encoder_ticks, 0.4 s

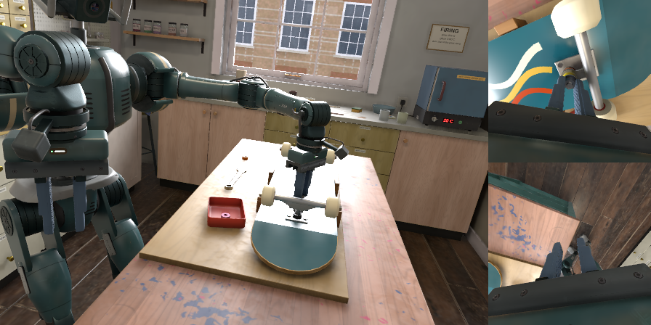R joints 125 46 -125 80 -65 87 -122, 519 -327 238, 0 0 -100, -53 -85 0, 26. L joints 89 36 -88 64 -91 92 -160, 584 267 125, -1 0 -100, -15 -99 0, 16. Torso joints 415. Base. Camera 946 -551 492, -53 78 -32, 81 58 10
3475,2570,627,2955,1307,3041,658,26,3066,2453,1041,2780,1016,3090,227,16,415,0,0,2048

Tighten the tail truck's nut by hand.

3475,2570,627,2955,1307,3041,658,26,3066,2452,1041,2779,1016,3090,216,31,415,0,0,2048
